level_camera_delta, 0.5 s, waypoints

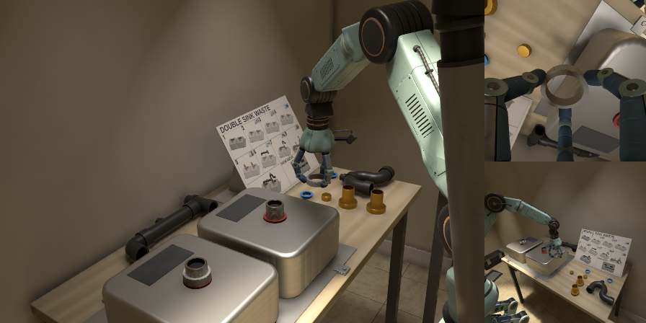R 177 551 1165, 0 100 1, -58 0 -81, 51, tips 0 -34 146, 28 17 145, -28 16 145. Base. Camera 725, -2 39 92, 100 5 0

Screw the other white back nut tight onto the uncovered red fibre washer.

R410450420499402499486t500530487i465477479m536480479 B500500500
